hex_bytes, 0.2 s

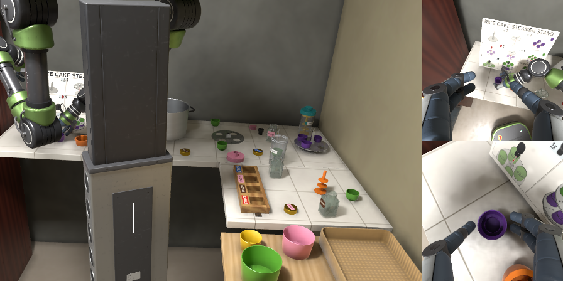R -641 774 1662, -48 84 25, 44 -2 90, 59, tips 0 -39 145, 12 38 147, -12 38 147. L -671 461 1512, -13 65 75, 99 0 17, 60, tips 0 39 145, 12 -38 147, -12 -38 146. Base. Camera 1708, 3 41 91, 100 -8 0

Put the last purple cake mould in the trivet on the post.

800800800800800800873800800800800800800800800800800800800800800800860800800800800800800800800800800800800
